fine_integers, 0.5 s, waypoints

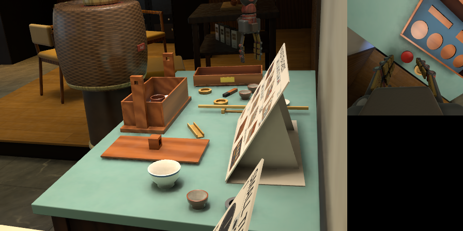R 573 373 859, 0 0 -100, -65 -76 0, 69. Base. Camera 1074 -1478 1313, -42 84 -35, 90 42 -9
57293,37285,85902,-29445,10810,14,6922,0,0,0

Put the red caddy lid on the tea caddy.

56474,36915,80956,-29512,10685,30,6922,5,19,2
